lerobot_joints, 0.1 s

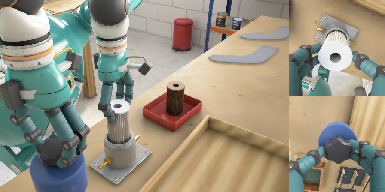R joints -2 119 61 87 -64 115 -149, 420 -426 1082, -1 0 -100, 99 -11 -1, 37, tips 0 -28 145, 12 27 146, -12 27 146. L joints 152 9 -83 54 -59 95 -12, 422 -206 1008, 0 0 -100, -1 -100 0, 47, tips 0 31 145, 12 -33 146, -12 -32 146. Torso joints 348. Base. Camera 653 -664 1365, -28 80 -54, 94 33 -1
{"right_j1.pos": -1.8, "right_j2.pos": 119.5, "right_j3.pos": 60.6, "right_j4.pos": 86.7, "right_j5.pos": -63.5, "right_j6.pos": 115.1, "right_j7.pos": -149.1, "right_grip.pos": 30, "right_thumb_x.pos": 0.0, "right_thumb_y.pos": -27.9, "right_thumb_z.pos": 145.0, "right_index_x.pos": 11.5, "right_index_y.pos": 26.7, "right_index_z.pos": 146.0, "right_middle_x.pos": -11.5, "right_middle_y.pos": 26.5, "right_middle_z.pos": 145.9, "left_j1.pos": 152.2, "left_j2.pos": 9.1, "left_j3.pos": -83.3, "left_j4.pos": 54.4, "left_j5.pos": -59.1, "left_j6.pos": 95.0, "left_j7.pos": -12.0, "left_grip.pos": 37, "left_thumb_x.pos": 0.0, "left_thumb_y.pos": 30.8, "left_thumb_z.pos": 144.6, "left_index_x.pos": 11.5, "left_index_y.pos": -33.2, "left_index_z.pos": 146.2, "left_middle_x.pos": -11.5, "left_middle_y.pos": -32.4, "left_middle_z.pos": 146.1, "t1.pos": 348.0, "forward.pos": 0.0, "left.pos": 0.0, "turn_left.pos": 0.0}

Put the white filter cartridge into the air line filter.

{"right_j1.pos": -1.7, "right_j2.pos": 119.6, "right_j3.pos": 60.7, "right_j4.pos": 86.6, "right_j5.pos": -63.5, "right_j6.pos": 115.2, "right_j7.pos": -149.1, "right_grip.pos": 18, "right_thumb_x.pos": 0.0, "right_thumb_y.pos": 4.3, "right_thumb_z.pos": 132.0, "right_index_x.pos": 11.5, "right_index_y.pos": 1.0, "right_index_z.pos": 137.0, "right_middle_x.pos": -11.5, "right_middle_y.pos": -0.3, "right_middle_z.pos": 135.1, "left_j1.pos": 150.4, "left_j2.pos": 9.8, "left_j3.pos": -84.0, "left_j4.pos": 57.7, "left_j5.pos": -60.0, "left_j6.pos": 92.6, "left_j7.pos": -10.5, "left_grip.pos": 25, "left_thumb_x.pos": 0.0, "left_thumb_y.pos": -2.6, "left_thumb_z.pos": 130.8, "left_index_x.pos": 11.5, "left_index_y.pos": -5.3, "left_index_z.pos": 138.2, "left_middle_x.pos": -11.5, "left_middle_y.pos": -5.5, "left_middle_z.pos": 138.1, "t1.pos": 348.0, "forward.pos": 0.0, "left.pos": 0.1, "turn_left.pos": 0.0}
